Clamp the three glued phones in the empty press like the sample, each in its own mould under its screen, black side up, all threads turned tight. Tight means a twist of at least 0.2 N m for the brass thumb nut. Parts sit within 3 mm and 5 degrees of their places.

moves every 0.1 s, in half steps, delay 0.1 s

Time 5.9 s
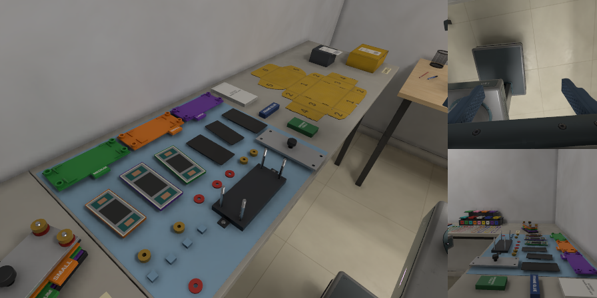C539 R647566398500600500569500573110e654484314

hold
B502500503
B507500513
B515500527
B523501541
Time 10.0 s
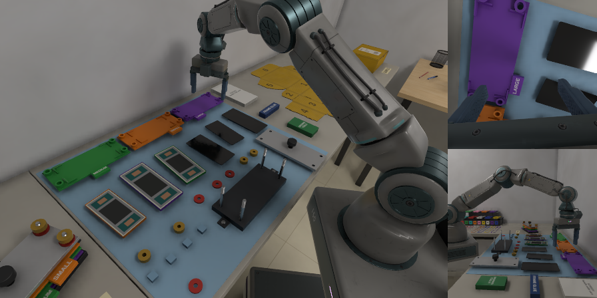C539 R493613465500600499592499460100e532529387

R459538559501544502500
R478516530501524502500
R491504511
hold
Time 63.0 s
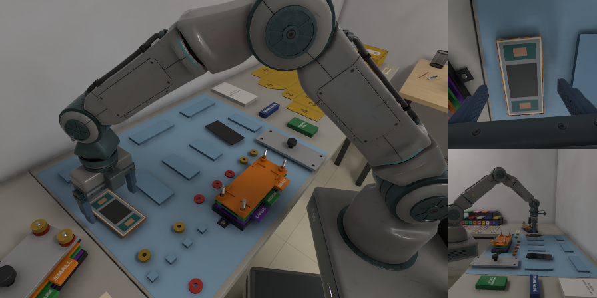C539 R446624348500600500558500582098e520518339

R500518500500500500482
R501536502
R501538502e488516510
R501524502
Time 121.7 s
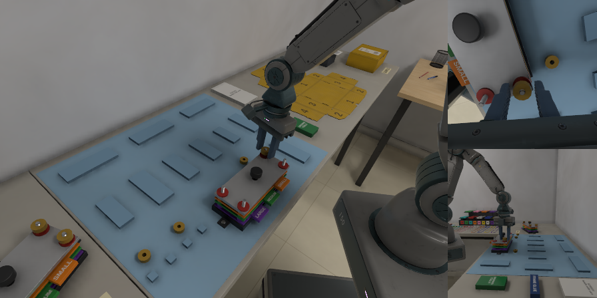C539 R538615393500600500430500572034e581491352

R500498500500372500500
R500500497500374500500
R500500500500382500500
R501500502500424500500
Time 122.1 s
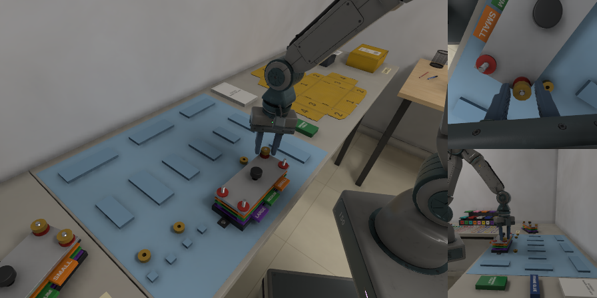C539 R538615392500600500400500491034e583491355

R500500500500468500500
hold
hold
R500500500500508500479
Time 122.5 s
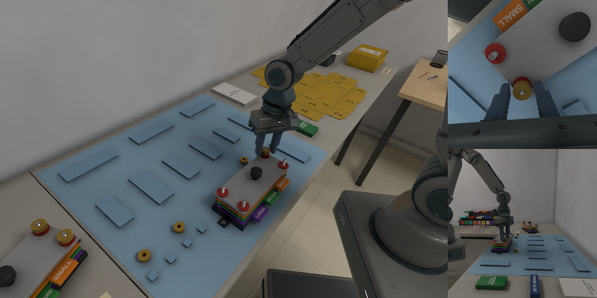C539 R538615392500600500406500467034e584491356

R500500500500520500500
R500500500501558502500
R500500500500600500500
R500500500500622500500
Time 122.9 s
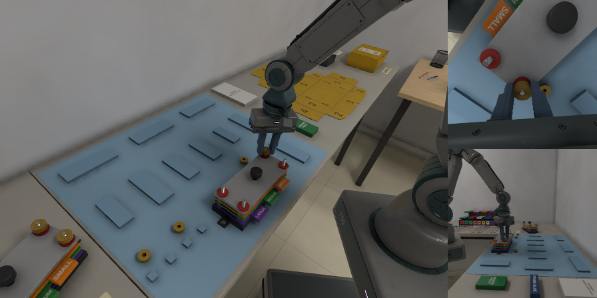C539 R538615392500600500400500494023e584491355

R500500500500626500500
R500500500500628500500
R500500500500628500500
R501500502500628500500
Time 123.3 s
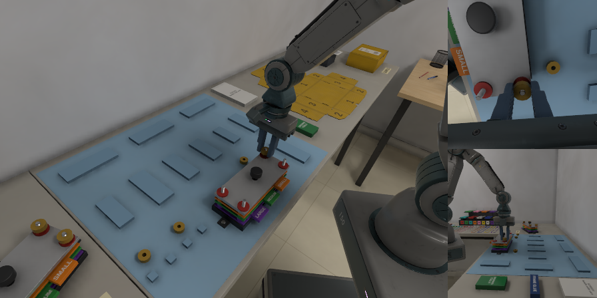C539 R538615392500600500442500581023e581491352

R501500502500626500500
R501500502500626500500
R501500502500628500500
R501500502500628500500
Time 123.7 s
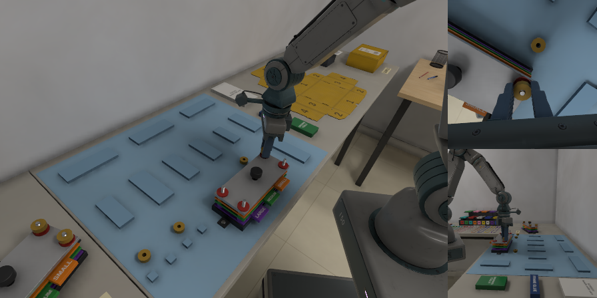C539 R538615393500600500527500596023e578491348

R502500499500626500500
R502500499500626500500
R502500499500628500500
R502500499500628500500e478506474
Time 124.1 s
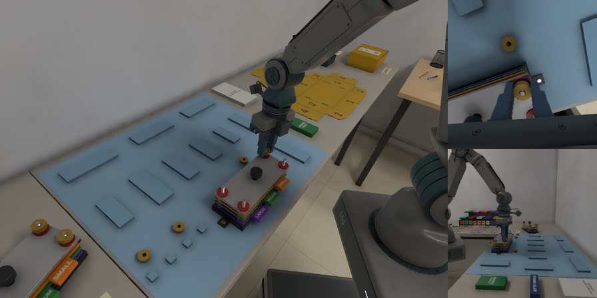C539 R538615393500600500592500539023e574492345

R502500499500628500500
R502500499500626500500
R502500499500626500500
R502500499500626500500
